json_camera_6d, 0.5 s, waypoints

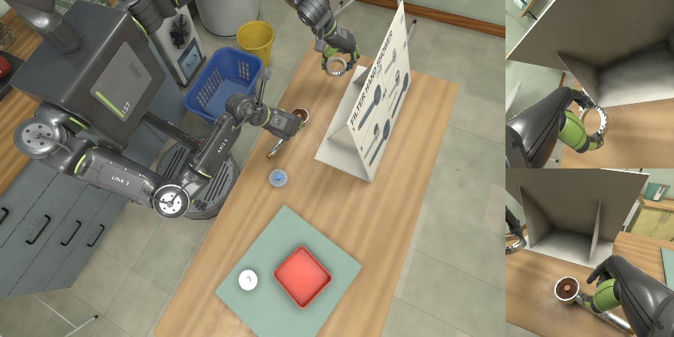R 128 -150 785, 32 -14 94, 87 43 -23, 11, tips 15 28 125, 15 65 126, 6 43 74, -10 40 66, -21 39 59. L 280 -342 817, 9 34 94, -99 0 10, 61, tips 15 -7 124, 24 -82 125, 7 -84 125, -10 -43 56, -22 -41 51. Base. Camera 783, -9 -33 -94
{"right": {"position": [0.128, -0.150, 0.785], "rotation": [0.376, -0.890, -0.256, 0.870, 0.435, -0.232], "gripper": 0.011, "thumb": [0.015, 0.028, 0.125], "index": [0.015, 0.065, 0.126], "middle": [0.006, 0.043, 0.074], "ring": [-0.010, 0.040, 0.066], "little": [-0.021, 0.039, 0.059]}, "left": {"position": [0.280, -0.342, 0.817], "rotation": [-0.036, 0.942, -0.334, -0.995, -0.002, 0.101], "gripper": 0.061, "thumb": [0.015, -0.007, 0.124], "index": [0.024, -0.082, 0.125], "middle": [0.007, -0.084, 0.125], "ring": [-0.010, -0.043, 0.056], "little": [-0.022, -0.041, 0.051]}, "base": [0.000, 0.000, 0.000]}

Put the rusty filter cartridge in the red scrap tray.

{"right": {"position": [0.157, -0.179, 0.831], "rotation": [0.378, -0.890, -0.255, 0.870, 0.435, -0.232], "gripper": 0.011, "thumb": [0.015, 0.028, 0.125], "index": [0.016, 0.064, 0.125], "middle": [0.006, 0.043, 0.074], "ring": [-0.010, 0.040, 0.065], "little": [-0.021, 0.039, 0.060]}, "left": {"position": [0.281, -0.342, 0.818], "rotation": [-0.036, 0.942, -0.334, -0.995, -0.002, 0.101], "gripper": 0.046, "thumb": [0.019, -0.046, 0.117], "index": [0.023, -0.063, 0.123], "middle": [0.006, -0.066, 0.121], "ring": [-0.010, -0.042, 0.056], "little": [-0.021, -0.041, 0.052]}, "base": [0.000, 0.000, 0.000]}
